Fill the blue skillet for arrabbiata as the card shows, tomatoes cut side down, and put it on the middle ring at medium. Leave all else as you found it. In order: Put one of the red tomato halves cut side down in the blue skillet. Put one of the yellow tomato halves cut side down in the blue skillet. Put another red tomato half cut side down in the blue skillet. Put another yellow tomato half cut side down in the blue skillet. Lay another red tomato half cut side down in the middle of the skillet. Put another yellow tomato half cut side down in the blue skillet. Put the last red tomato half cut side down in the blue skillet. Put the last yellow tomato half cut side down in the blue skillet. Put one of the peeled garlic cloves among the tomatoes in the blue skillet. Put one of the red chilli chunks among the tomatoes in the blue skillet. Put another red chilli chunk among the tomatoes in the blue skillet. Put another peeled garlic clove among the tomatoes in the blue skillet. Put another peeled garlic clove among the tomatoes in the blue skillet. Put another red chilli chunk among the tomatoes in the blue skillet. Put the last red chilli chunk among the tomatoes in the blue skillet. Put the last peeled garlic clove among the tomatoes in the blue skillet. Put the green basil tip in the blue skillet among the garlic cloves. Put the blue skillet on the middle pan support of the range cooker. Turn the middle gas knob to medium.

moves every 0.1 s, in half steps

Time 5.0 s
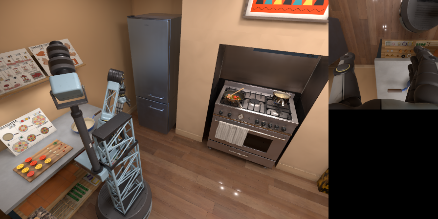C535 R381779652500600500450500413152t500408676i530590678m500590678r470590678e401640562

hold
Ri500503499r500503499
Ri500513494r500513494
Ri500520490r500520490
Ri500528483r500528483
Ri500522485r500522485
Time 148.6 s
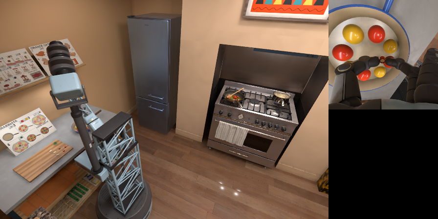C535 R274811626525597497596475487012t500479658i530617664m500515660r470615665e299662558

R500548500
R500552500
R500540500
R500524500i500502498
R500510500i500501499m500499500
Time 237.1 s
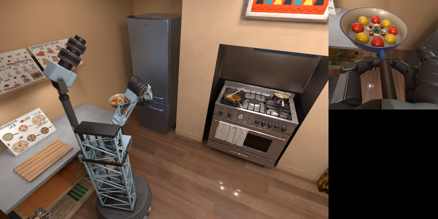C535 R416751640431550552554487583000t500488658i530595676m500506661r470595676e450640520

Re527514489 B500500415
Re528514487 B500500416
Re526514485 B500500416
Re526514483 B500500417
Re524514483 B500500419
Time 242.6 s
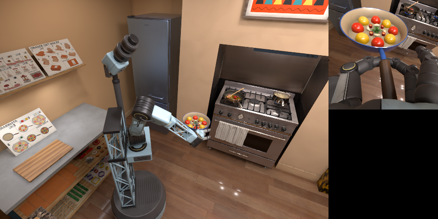C535 R572751521526551582596487477000t500488658i530595676m500506661r470595676e468639449

R500494500512500497500 B549500506
R500494500 B553500507
B558500507
B563501508
B566501508
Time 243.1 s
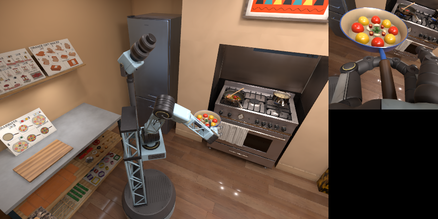C535 R600751529525550583597486479000t500488658i530595676m500506661r470595676e498640454

B569501508
B572500507
B574500508
B575501509
B576501510
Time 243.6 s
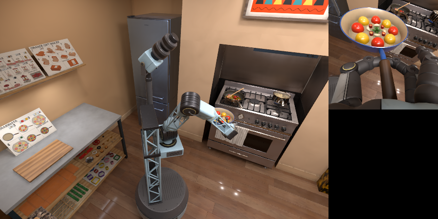C535 R636751541522550583597486482000t500489658i530595676m500506661r470595676e537640462

B576501508
B576500508
B575501508
B574501509
B572501509
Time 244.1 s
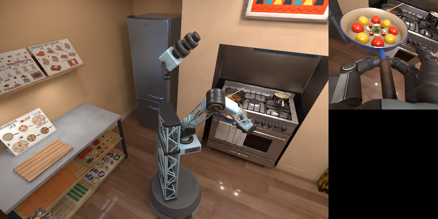C535 R678751555519550584598486486000t500489658i530595676m500506661r470595676e577640472

B569500507
B566500507
B563500507
B559500508
B554500507
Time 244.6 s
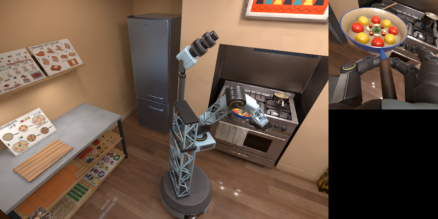C535 R709751567517550585598486488000t500489658i530595676m500506661r470595676e611640482

B549500507
B543500506
B538500505
B532500504
B526500503
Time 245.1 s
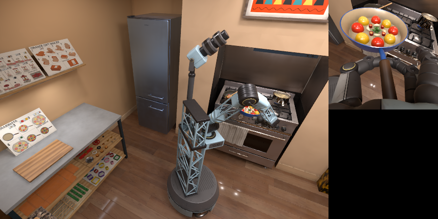C535 R728751575516550585599486490000t500489658i530595676m500506661r470595676e633640488

B519500502
B513500502
hold
hold
hold
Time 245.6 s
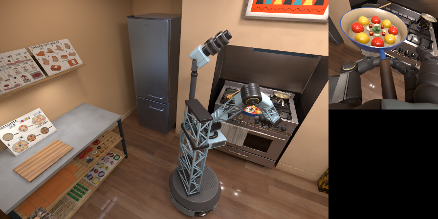C535 R732751577515550585599486491000t500489658i530595676m500506661r470595676e639640490

hold
hold
hold
R505494509
R513494522
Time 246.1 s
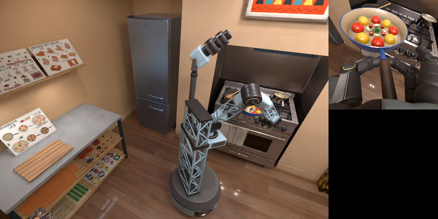C535 R733751578515550585599486491000t500489658i530595676m500506661r470595676e640640490

R527494544
R537494561512502501500
R545494574
R550496583512504501500
R552496585
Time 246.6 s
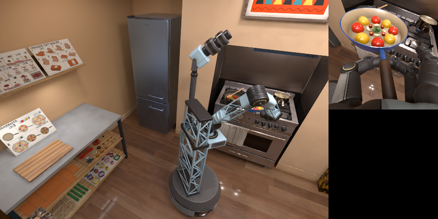C535 R743751594515550585599487490000t500489658i530595676m500506661r470595676e652644493

R554494585
R552494585
R552494585512504499500
R552494585
R554494585
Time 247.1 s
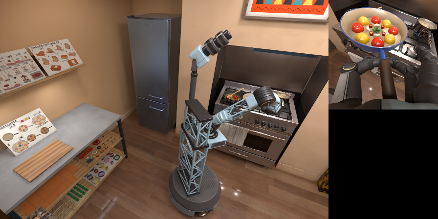C535 R758751619517550585598487488000t500489658i530595676m500506661r470595676e670650501

R554494585
R554494585512504501500
R552496585
R554498585512504499500
R554500585
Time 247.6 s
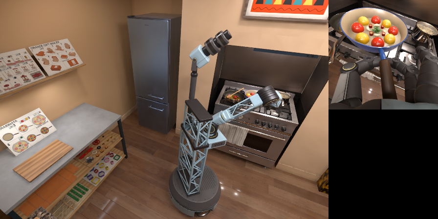C535 R771752640517550585598488487000t500489658i530595676m500506661r470595676e685656515

R554502585
R552506585512504499500
R554508585
R554512583
R552514583
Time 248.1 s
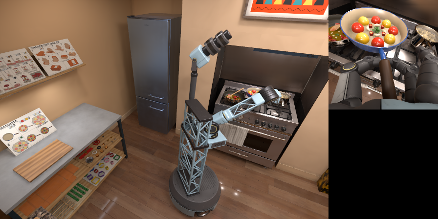C535 R786756664518550584598489485000t500489658i530595676m500506661r470595676e698665533

R552518583512504497500
R551520581
R546526570512504499500
R537534557
R526544537
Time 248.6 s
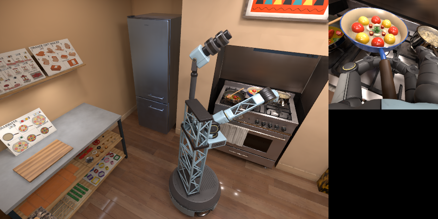C535 R797765683520550584598489484000t500489658i530595676m500506661r470595676e708678551

R515550522
R509550509
R502548502
R500542498
R498536498
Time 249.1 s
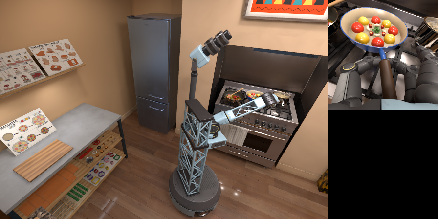C535 R799779685521550584598488483000t500489658i530595676m500506661r470595676e714689552

R500526500
R498520498
R498510498
R498506498510500499500
R498504500
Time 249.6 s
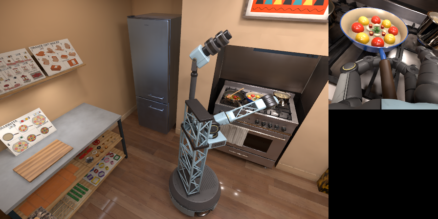C535 R799784685521550584598487483000t500489658i530595676m500506661r470595676e716693552

R498504500508498499500
R498502502506496499500
R498502502502494498500
R496502502500494498500
R498500500500496498500
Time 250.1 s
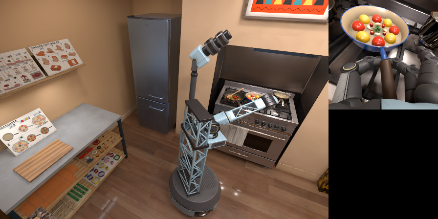C535 R799785685520552583598485486000t500490658i530595676m500506661r470595676e716693554

R498500500500496498500
R498506502488496499500
Rt500508493i500508496m500484487r500506497
R498500504494498499500t500494499i500517491m500504495r500521488
R502502496t500483501i500523486m500519499r500523486
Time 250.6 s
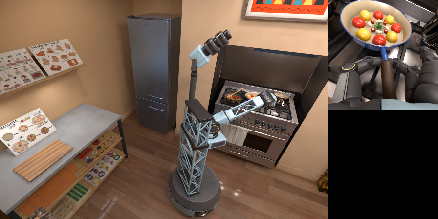C535 R798786686519556580598483489000t500487657i530606670m500508659r470607670e714690559

Rt500482502m500520500r500520486
Rt500486502i500514490m500518502r500513490
Ri500509493m500508501
Rt500497500m500502500
Rt500499499
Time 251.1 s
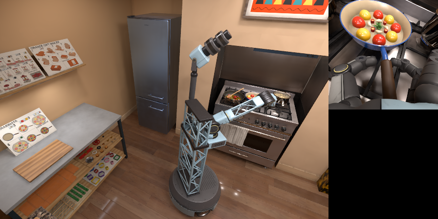C535 R798786686519557580598483489032t500471658i530623658m500527660r470625657e714690559

Ri500502498
hold
hold
hold
R500482500
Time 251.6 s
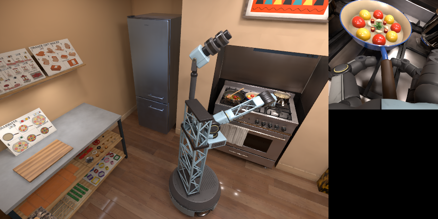C535 R798786686519557580598483489032t500471658i530623659m500527660r470625657e714690559

R500464500
R498442500
R500434500
R500438500
R500454500
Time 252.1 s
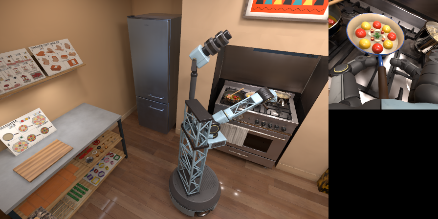C535 R798772686519556580598483489032t500471658i530623659m500527660r470625657e709682560

R500476498
hold
hold
hold
hold
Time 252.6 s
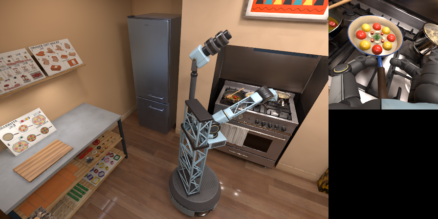C535 R798770686519556580598483489032t500471658i530623659m500527660r470625657e708680561

Rt500500501m500500501
Rt500493508i500498502m500507507r500495504
Rt500476518i500487510m500527518r500485512
Rt500455520i500475516m500549518r500478515
Rt500446511i500476515m500554510r500476515
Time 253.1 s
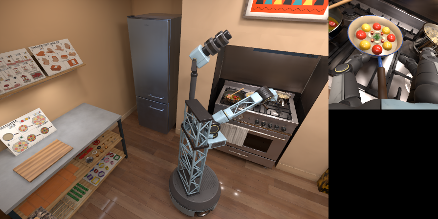C535 R798770686519556581598483489099t500441678i530603673m500563680r470608670e708680560

Rt500463503i500486507r500481510
Rt500480498r500487506
Rt500490497i500503497m500505498
hold
Rt500498498i500500497m500499499r500497500
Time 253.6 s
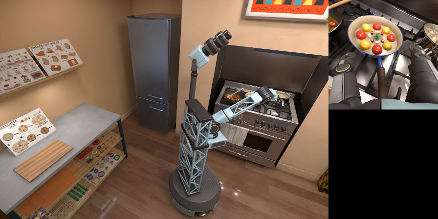C535 R798770686519556580598483489152t500409676i530589681m500590678r470591678e708680560

R499498492502500500500t500504499i500496497m500495500r500494500
R498496482t500508500i500492498m500492500r500491500
R498492464504502500500t500510500i500492498m500490500r500490500
R496488451508504501500t500510500i500492499m500490500r500490500
R496484429510504503500t500509500i500491500m500490500r500490500
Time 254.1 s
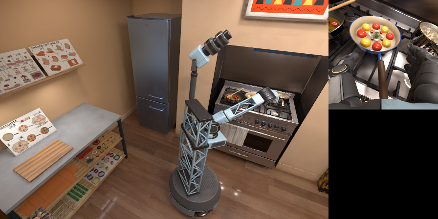C535 R798768677520553582598484486132t500421676i530577678m500576678r470576678e708679552

R496480413512504503500t500507500i500490500m500490500r500490500
R495478405514504502500t500506500i500489500m500489500r500489500e492490396
R494478399516506502500t500506500i500489500m500489500r500489500e489496392
R495484395520512515500t500506499i500489500m500489500r500489500e487502390
R495492395525520529500t500507499i500489500m500489500r500489500e487510390
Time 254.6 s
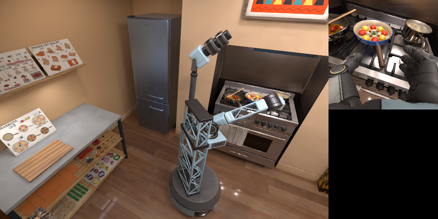C535 R797763651524543587597494476107t500430676i530561678m500560678r470560678e706677526

R496504399532528550500t500508499i500489500m500488500r500489500
R495516405538536567500t500509500i500489500m500488500r500488500
R497530411541538575500t500510500i500489500m500488500r500488500
R496538417543536578500t500510500i500488500m500489500r500488500
R497548423547532578500t500510500i500488500m500489500r500489500
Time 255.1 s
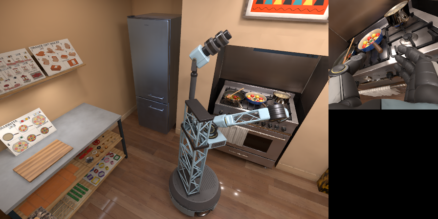C535 R796768630531530590573554458080t500441676i530546678m500545678r470545678e703684501

R497554425549530576500t500510500i500488500m500488500r500489500
R498560429549528576500t500510500i500488500m500488500r500488500
R499560437547526576500t500511500i500488500m500488500r500488500
R502562452547522576500t500512500i500488500m500489500r500489500
R505562462547520576500t500512500i500494500m500494500r500495500
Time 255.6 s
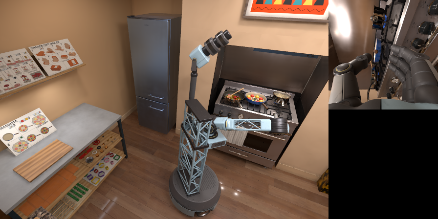C535 R796784611539512591500599487045t500457676i530526679m500526678r470526678e705702485

R507566477547516576500t500512500i500496500m500496500r500496500
R509568489545514576500t500512500
R514572502543510576500r500499500
R515572510543508576500t500505499i500496499m500497499r500496499
R516568516543508576500t500501500i500499500m500500499r500499500
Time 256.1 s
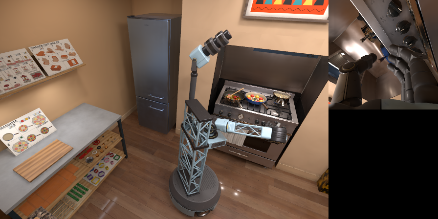C535 R799800610543504590442578524030t500470676i530524678m500523678r470524678e710722482

R514562514543508576500t500504500
R511550509541506575500t500505499i500499500m500499500r500499500
R509540509541504575500t500501500i500501500m500501501r500501500
R505528507535502565500t500501500
R503518504525502547500t500501500
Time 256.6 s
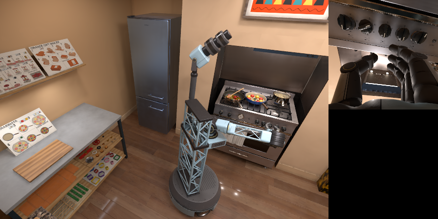C535 R802814613546500589411508545027t500473676i530523678m500523678r470523678e714736485

R502506500513502528500
R500502502505500511500
R500500500
hold
hold
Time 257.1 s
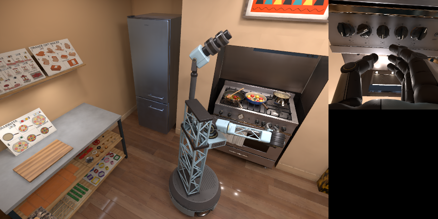C535 R802814613546500589411499546026t500474676i530524678m500524678r470524678e714737485

hold
hold
hold
R500500502
hold
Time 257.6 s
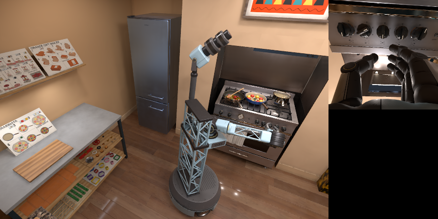C535 R802814613546500589411500546026t500474676i530524678m500524678r470524678e714737486

hold
hold
R503508508
R508520517
R516534530
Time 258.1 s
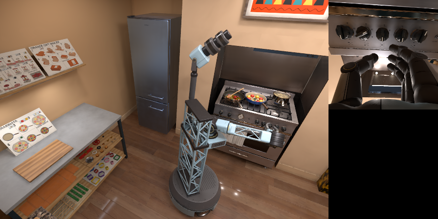C535 R803816615546500589411500546026t500474676i530524678m500524678r470524678e715739487

R522542535
R523542539
R521536539
R520524537
R516516532t500501500i500498500m500498500r500498500
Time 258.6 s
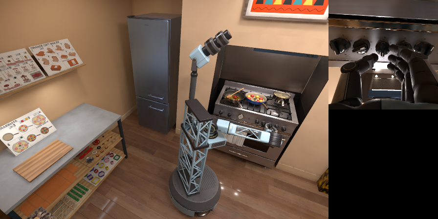C535 R809826625545500589411500545026t500474676i530524678m500524678r470524678e720749497

R511506524t500504500i500494500m500494500r500495500
R507502513r500495500
R503498504t500504501i500494500m500494500r500495500
Rt500504501i500494500m500494500r500495500
Rt500505500i500494500m500499500r500495500
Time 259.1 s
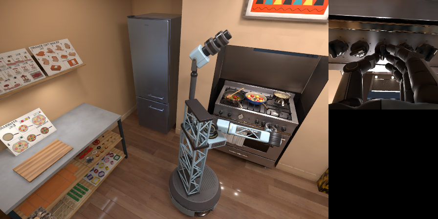C535 R810826628546500589411500546016t500479676i530515678m500518679r470517678e721750500

Rt500506500i500494500r500495500
Rt500501500i500494500r500495500
Ri500493499r500494500
Rt500500499i500492499r500494500
Rt500503499i500496499m500498500r500499500
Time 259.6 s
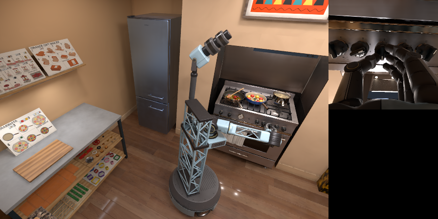C535 R810827628545501589411499545015t500479677i530513680m500518679r470509678e721750500

R504498502500502498500t500513495i500492496m500493497r500497497
R503498504494502485500t500522491i500487494m500489496r500492496
R501498506486500468500t500528486i500483492m500486494r500489494
R497500506476500449500t500524489i500484494m500488496r500493497
R495500507469500436500i500481492r500496498
